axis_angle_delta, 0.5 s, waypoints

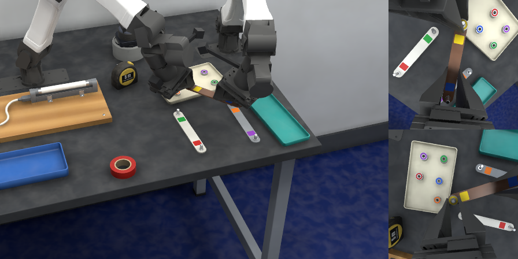R 294 88 72, -13 42 -90, 88 47 9, 22. L 371 146 73, -30 -18 -94, -58 81 4, 24. Camera 1642 -401 1066, -73 28 -63, 33 94 3

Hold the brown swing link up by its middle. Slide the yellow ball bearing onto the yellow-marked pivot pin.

right position: -0.1 -0.1 -0.2; rotation: -0.71 0.70 0.00 0.2; gripper: 3.7
left position: 0.0 0.0 0.0; rotation: -0.60 0.40 -0.69 0.1; gripper: 1.4
